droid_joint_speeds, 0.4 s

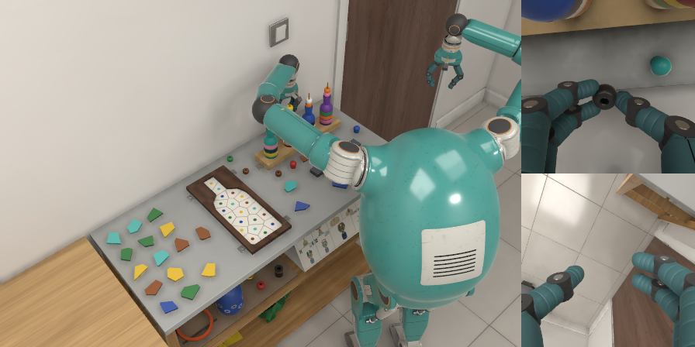R joints 110 77 -64 105 106 -101 -6, 477 -242 253, 0 0 -100, 48 88 1, 45, tips 0 -32 145, 12 30 146, -12 31 146. L joints 101 61 -77 70 -91 81 144, 638 297 90, 10 4 -99, -38 93 0, 12, tips 0 14 145, 12 -16 146, -12 -14 146. Torso joints 416. Base. Camera -985 605 1434, 69 -8 -71, -16 -99 -4

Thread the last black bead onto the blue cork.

[0.00, 0.00, 0.00, 0.00, 0.00, 0.00, 0.00, 0.64, 0.000, 0.000, 0.000, 0.000, 0.000, 0.000, 0.000, 0.000, 0.000, 0.34, 0.08, 0.12, 0.01, 0.13, 0.42, -0.03, 1.00, 0.000, 0.000, 0.000, 0.000, 0.000, 0.000, 0.000, 0.000, 0.000, 0.000, 0.000, 0.000, 0.000]
